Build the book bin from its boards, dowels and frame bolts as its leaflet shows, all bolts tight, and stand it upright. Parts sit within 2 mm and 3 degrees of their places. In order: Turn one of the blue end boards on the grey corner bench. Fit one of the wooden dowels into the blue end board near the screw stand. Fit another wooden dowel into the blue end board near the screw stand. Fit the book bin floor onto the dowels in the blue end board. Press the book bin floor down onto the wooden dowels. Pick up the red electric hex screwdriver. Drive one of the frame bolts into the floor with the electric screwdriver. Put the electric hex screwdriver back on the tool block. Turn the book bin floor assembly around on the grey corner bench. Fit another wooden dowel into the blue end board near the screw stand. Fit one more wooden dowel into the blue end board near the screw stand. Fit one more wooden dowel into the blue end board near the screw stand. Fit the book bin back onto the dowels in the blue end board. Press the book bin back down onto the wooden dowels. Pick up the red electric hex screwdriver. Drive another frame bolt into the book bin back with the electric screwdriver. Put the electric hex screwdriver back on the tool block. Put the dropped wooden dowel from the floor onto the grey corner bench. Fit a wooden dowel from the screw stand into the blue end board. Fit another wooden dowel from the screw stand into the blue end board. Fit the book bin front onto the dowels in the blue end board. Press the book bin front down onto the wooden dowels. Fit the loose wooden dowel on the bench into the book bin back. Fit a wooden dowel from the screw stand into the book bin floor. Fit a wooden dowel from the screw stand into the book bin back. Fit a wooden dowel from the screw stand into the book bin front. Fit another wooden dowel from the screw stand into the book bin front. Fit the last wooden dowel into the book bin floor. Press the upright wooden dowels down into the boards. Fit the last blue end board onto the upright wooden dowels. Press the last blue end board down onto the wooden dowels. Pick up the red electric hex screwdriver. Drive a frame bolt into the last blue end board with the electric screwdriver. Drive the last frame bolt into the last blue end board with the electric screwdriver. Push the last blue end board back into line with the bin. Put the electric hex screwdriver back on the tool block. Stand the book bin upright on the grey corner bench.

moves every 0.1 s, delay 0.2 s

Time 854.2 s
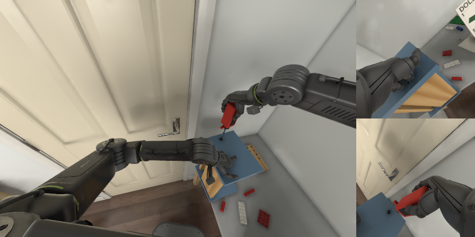C547 R550585336503600504449498586036t515516604i519566607m505564607r489563604l477556592e620546269 L544635303501600500402501478000t562427557i518465553m499425565r492469549l483469546e447601302

hold
hold
hold
R500504500
hold
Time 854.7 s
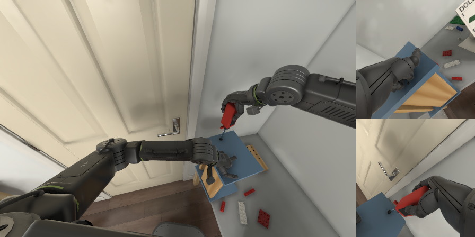C547 R550585336503600504449498586036t515516604i519566607m505564607r489563604l477556592e620546269 L544635303501600500402501478000t562427557i518465553m499425565r492469549l483469546e447601302

hold
hold
hold
R500504499
hold
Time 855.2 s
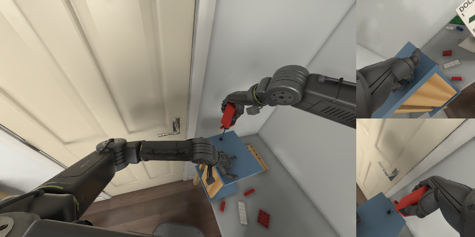C547 R550586336503600504449498586036t515516604i519566607m505564607r489563604l477556592e620546269 L544635303501600500402501478000t562427557i518465553m499425565r492469549l483469546e447601302

hold
R500505500
hold
hold
hold
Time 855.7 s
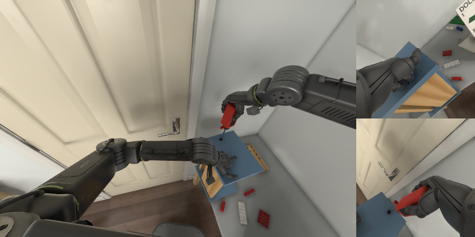C547 R550586336503600504449498586036t515516604i519566607m505564607r489563604l477556592e620546269 L544635303501600500402501478000t562427557i518465553m499425565r492469549l483469546e447601302

hold
hold
R499505499
hold
hold
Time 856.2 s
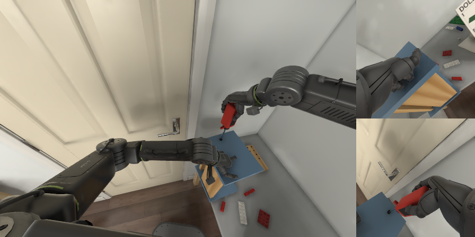C547 R550586336503600504449498586036t515516604i519566607m505564607r489563604l477556592e620546269 L544636303501600500402501478000t562427557i518465553m499425565r492469549l483469546e447601302

R500505500
hold
hold
hold
R500505499
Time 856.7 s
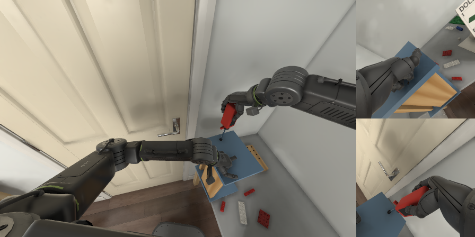C547 R550586336503600504449498586036t515516604i520565607m505564607r489563604l477556592e620546269 L544636303501600500402501478000t562427557i518465553m499425565r492469549l483469546e447601302

hold
R500505500
R500506500
hold
hold
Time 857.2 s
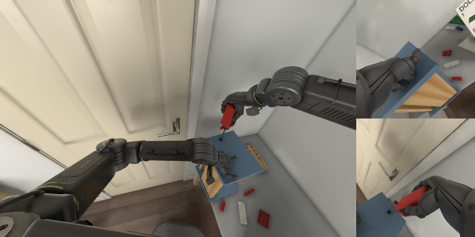C547 R550586336503600504449498586036t515516604i520565607m505564607r489563604l477556592e620546269 L544636303501600500402501478000t562427557i518465553m499425565r492469549l483469546e447601302

hold
hold
hold
R500506499
hold
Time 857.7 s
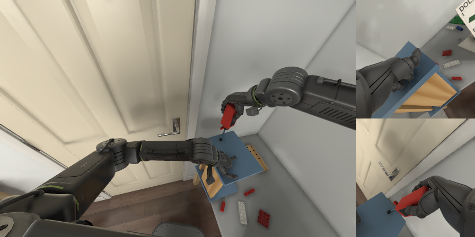C547 R550586337503600504449498586036t514516604i520565607m505564607r489563604l477556592e620547269 L544636303501600500402501478000t562427557i518465553m499425565r492469549l483469546e447601302

hold
hold
hold
R500506500
hold
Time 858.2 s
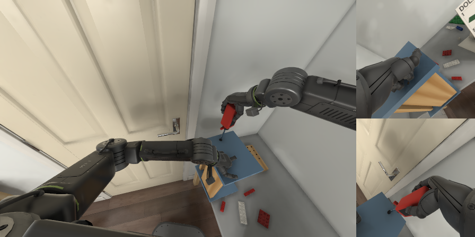C547 R550587336503600504448498586036t513516604i520565607m505564607r489564604l477556592e620547269 L544636303501600500402501478000t562427557i518465553m499425565r492469549l483469546e447601302

hold
hold
hold
hold
hold
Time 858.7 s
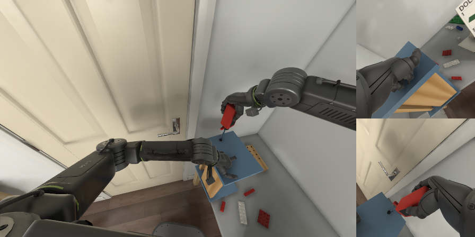C547 R550587337503600504448498586036t512516604i520564607m506564607r489564604l477556592e620547269 L544636303501600500402501478000t562427557i518465553m499425565r492469549l483469546e447601302

hold
hold
hold
hold
hold
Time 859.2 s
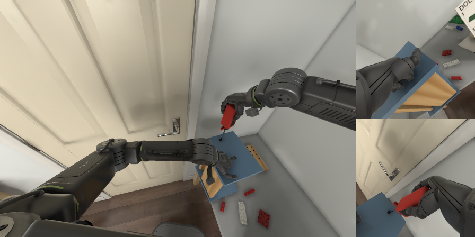C547 R550587337503600504448498586036t511515604i520564607m506564607r489565604l477556592e620547269 L544636303501600500402501478000t562427557i518465553m499425565r492469549l483469546e447601302

hold
R500504499
hold
hold
Ri500491499
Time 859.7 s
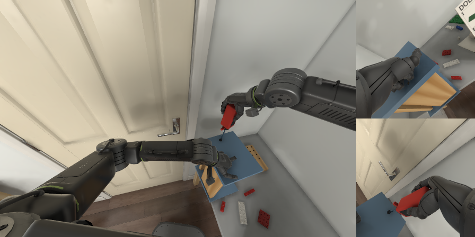C547 R550587336503600504448498586036t509515604i520563607m506564607r489565604l477557592e620547269 L544636303501600500402501478000t562427557i518465553m499425565r492469549l483469546e447601302

Ri500492499
Ri501492499
hold
Rt508539485i501493499
hold
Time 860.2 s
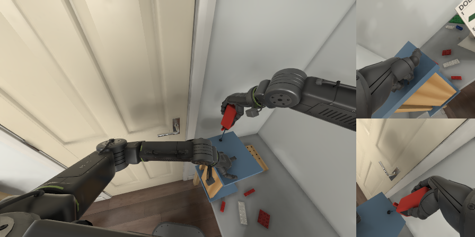C547 R550587336503600504448498585036t507515604i521563607m506564607r490566604l477557592e620547269 L544636303501600500402501478000t562427557i518465553m499425565r492469549l483469546e447601302

hold
hold
R500499499t518539487i500498500m498485496
R500495499t522538488i500496500m498487497r497480497l501497500
R499490499m498490497r497481497l500497500
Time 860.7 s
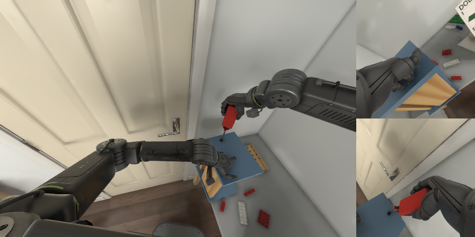C547 R550588336503600505447498585033t495514602i522557606m507563607r492569604l476559592e620547268 L544636303501600500402501478000t562427557i518466553m499425565r492469549l483469546e447601302

R499486500t525539489
R497487501t525536491m496487496r500487498l501499500
R498490502
Lm500500499
Rt505533488i497487498
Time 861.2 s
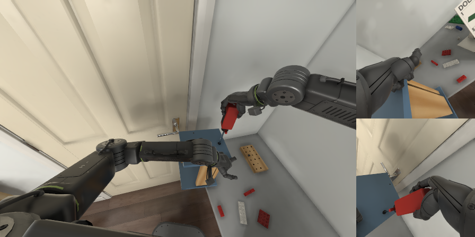C547 R549585336502600504446498584035t499517602i525560607m511571608r488561604l476556592e620546268 L544636303501600501402501478000t562427557i518465553m499425565r492469549l483469546e446601302

Rt500532488i498486499r500499500
Rt498532488i499486499m499479495r500501500 L499499497m500500499
Rt498533487i499487499r500502501
Ri499488499
Ri499489499m499478494r501499500
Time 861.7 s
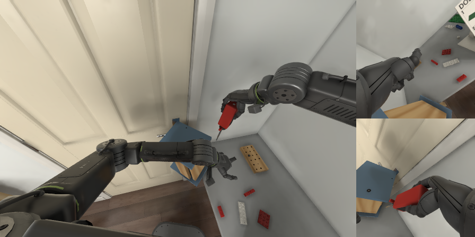C547 R550584336503600504449498586038t514518604i525566608m506571608r488556603l477556592e619546268 L544637302500600500402500478000t562427557i518465553m499425565r492469549l483469546e446601301

R498499499
hold
R498498498
hold
hold
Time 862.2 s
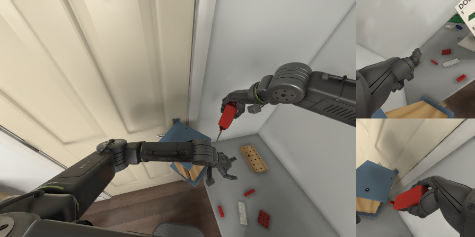C547 R549584336503600504449498586037t510519604i527565608m508572608r488558604l477556592e619546268 L544637302500600500402500478000t562427557i518465553m499425565r492469549l483469546e446601301

R519498503 L498491499
R540499508e512504479 L499482499
R557499511e515504472 L499476499
R560500511500501500500e512504475 L500475498e503483512
R558505511500504499500 L500474498e503478515
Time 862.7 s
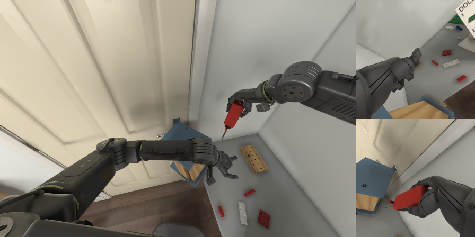C547 R558584338503600504449499586037t510519604i527565608m508572608r488558604l477556592e622546265 L544634302500600500402500478000t562427557i518465553m499425565r492469549l483469546e447600302

R553512511500507499500 L499475499500499499500e501479514
R548522510501512498500 L498475499e501483511
R544529509501516498500 L498476500500499498500e500482511
R541536507501519497500 L499476499500499497500e499479511
R539540507501521497500 L500477499500498496500e499482509
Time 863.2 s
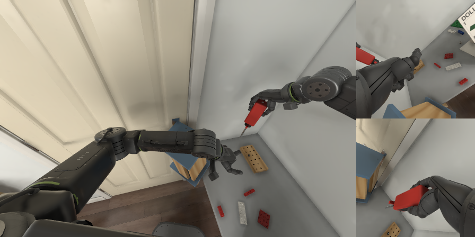C547 R582590343504600503458499591037t510519604i527565608m508572608r488558604l477556592e625549256 L544623302501600500403501477000t562427557i518465553m499425565r492469549l483469546e447593307

R538542507501523497500 L500478499500497495500
R538542507501523497500 L500479499500497495500
R537542507501523497500 L500479499500496494500
R537543507501523497500 L500479499500496494500
R536543507501522497500 L500480499501496493500
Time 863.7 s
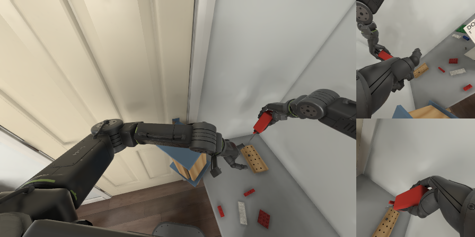C547 R600608347508600502488499599037t510519604i527565608m508572608r488558604l477556592e626554253 L544613302507600501404507474000t562427557i518465553m499425565r492469549l483469546e446586310

R534543507501521497500 L501481499501496492500
R529542506501518497500 L501481499501496492500
R523541505501515498500e492514516 L501481499500495492500
R515540503501510498500e492513515 L501481499500495492500
R508540501501506499500 L501481499500495492500
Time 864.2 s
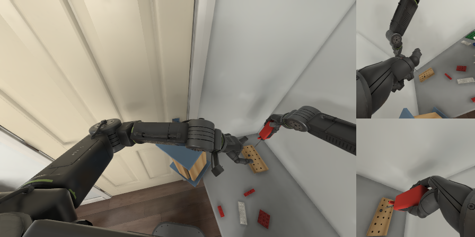C547 R615625350512599499517499599037t510519604i527565608m508572608r488558604l477556592e625560257 L546605303517599502407517469000t562427557i518465553m499425565r492469549l483469546e445586310

R502540500 L501481499501496492500
R499537500 L500482499501496492500
R497525499 L500488499
L499493498500498497500
R497502499
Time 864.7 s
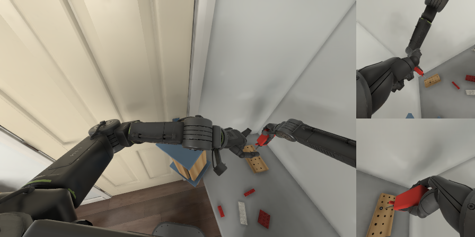C547 R620645351513599498526499597037t510519604i527565608m508572608r488558604l477556592e621566262 L547596303529596505412529462000t562427557i518465553m499425565r492469549l483469546e445587310

hold
R498498499
hold
hold
hold
R499497500
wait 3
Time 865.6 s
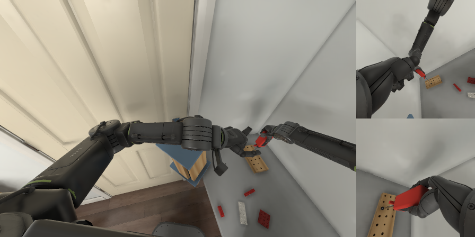C547 R619647351513599498526498597037t510519604i527565608m508572608r488558604l477556592e621568263 L547595303530595505413530461000t562427557i518465553m499425565r492469549l483469546e445587310

R497504500
R496510500
R495513500
R497513499
R498510499
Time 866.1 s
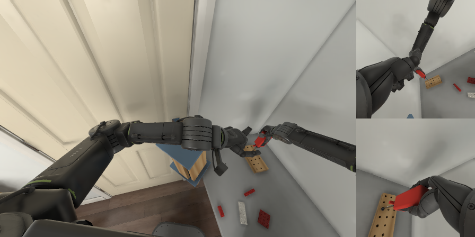C547 R619649352513599499526498597037t510519604i527565608m508572608r488558604l477556592e620569264 L547595303530595505413530461000t562427557i518465553m499425565r492469549l483469546e445587310

R498508499
R499505498
R499504498
R498503499
R498502499
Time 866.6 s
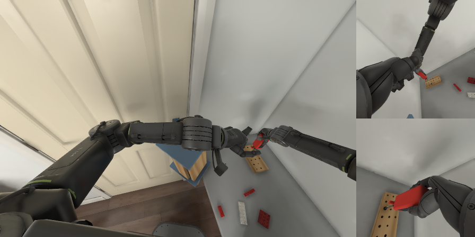C547 R619654352513599498526498597037t510519604i527565608m508572608r488558604l477556592e618572266 L547595303530595505413530461000t562427557i518465553m499425565r492469549l483469546e445587310

R498502499
R499503499500500499500
hold
hold
hold
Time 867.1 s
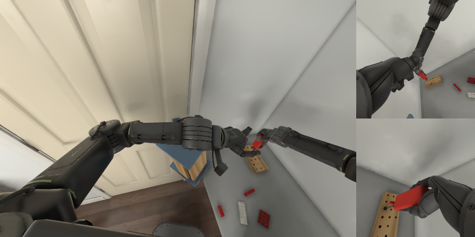C547 R619655352513599499526498597037t509519604i527565608m509572608r488559604l477556592e618573266 L547595303530595505413530461000t562427557i518465553m499425565r492469549l483469546e445587310

R499497498
R499493498
R499488499
R499482499
R498478498
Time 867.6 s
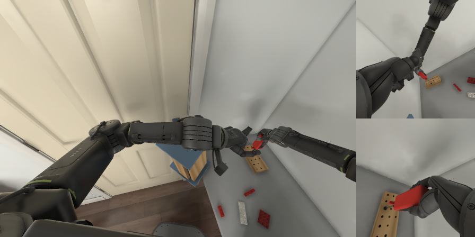C547 R619655352513599498526498597037t509519604i527565608m509572608r488559604l477556592e618572266 L547595303530595505413530461000t562427557i518465553m499425565r492469549l483469546e445587310

R498475498e504487498
R498473499
R499473499
R499480499
hold
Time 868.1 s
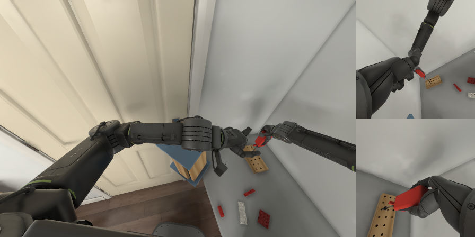C547 R619646352514599499526498597037t509519604i527565608m509572608r488559604l477556592e620568264 L547596303530595505413530461000t562427557i518465553m499425565r492469549l483469546e445588310

hold
R498497499
hold
R498494499
R498478499
R498459499500499500500
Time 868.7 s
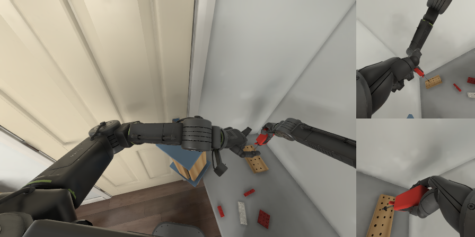C547 R619643352513599499526498597037t509519604i527565608m509572608r488559604l477556592e621566263 L547596303530595505413530461000t562427557i518465553m499425565r492469549l483469546e445588310

R493446498500496500500
R488443498500492500500
R481444499500486500500e506478491
R477445499500482500500
R474446499500480500500
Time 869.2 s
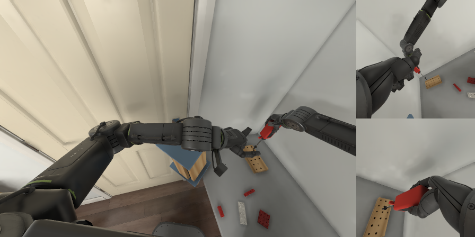C547 R617627352513599499522498597037t509519604i527565608m509572608r488559604l477556592e624561259 L547596303530595505413530461000t562427557i518465553m499425565r492469549l483469546e445588310

R473447499500479500500
R473447499500478500500
R473447499500478500500
R473447499500478500500
R472447499500478500500
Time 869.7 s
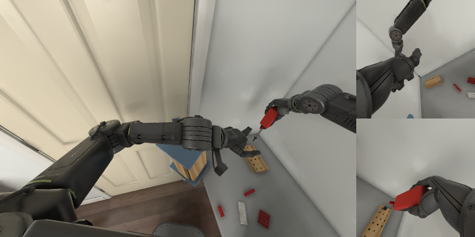C547 R606602352513599504490498600037t509519604i527565608m509572608r488559604l477556592e625553256 L547595303530595505413530461000t562427557i518465553m499425565r492469549l483469546e445587310

R472447499501478500500
R472447500501478500500e494484512
R472447500500478500500e493484513
R474450499500479500500e492484514
R481464499500486501500
